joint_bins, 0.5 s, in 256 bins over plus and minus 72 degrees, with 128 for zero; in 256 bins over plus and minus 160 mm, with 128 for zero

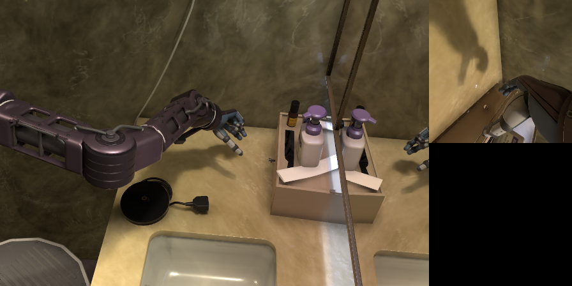R joints 103 80 -117 97 51 -42 -17, 515 -491 123, 25 -71 -66, 81 53 -26, 70, tips 12 -2 105, 20 81 106, 5 81 105, -8 34 55, -18 33 50. Torso joints 645. Camera -202 -960 964, 56 43 -70, 64 -77 4

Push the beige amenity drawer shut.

done
